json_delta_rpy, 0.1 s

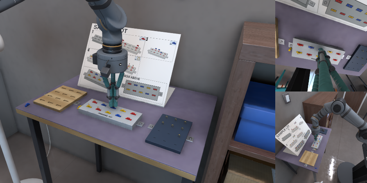R 649 -74 43, 0 0 -100, 87 -49 0, 2. Base. Camera 84 -426 441, 81 36 -46, 43 -90 4

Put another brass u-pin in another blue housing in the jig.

{"arm": {"position": {"x": -0.1, "y": 0.0, "z": -0.8}, "grip": 0.00}}
